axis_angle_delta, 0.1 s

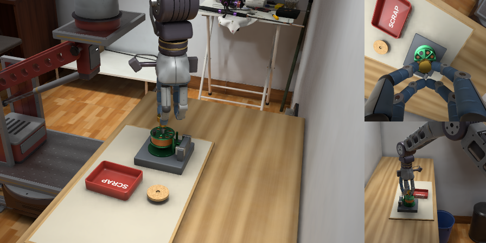R 711 -520 124, 0 0 -100, -46 89 0, 20, tips 19 -18 146, 18 18 146, -18 7 142, -18 -5 142. Base. Camera 942 -1257 561, -23 83 -51, 96 29 4

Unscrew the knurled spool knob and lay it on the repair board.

position: -1.2 0.6 1.7; rotation: 0.00 0.00 -1.00 6.8; gripper: 0.6; thumb: 0.0 1.3 -0.5; index: 0.0 -2.1 -0.8; middle: 0.0 -0.6 -0.3; ring: 0.0 0.7 -0.3
base: 0.0 0.0 0.0
